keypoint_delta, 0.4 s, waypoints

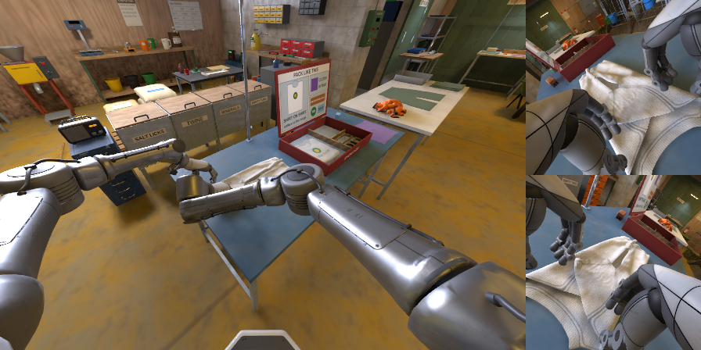R -175 594 478, -4 100 6, 64 -2 77, 31, tips 15 27 134, 25 74 136, 7 75 135, -11 75 132. L -264 593 590, 5 100 -5, -89 2 -45, 30, tips 15 -28 134, 25 -74 135, 6 -75 135, -11 -75 131. Base. Head 0 42. Camera 648, 0 67 74, 100 0 0

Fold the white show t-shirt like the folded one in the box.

R498533501497500496502500503t500500500i500500500m500499500 L502533496495500497503500502t500501501i500500500m500500500r500501500 B500500500
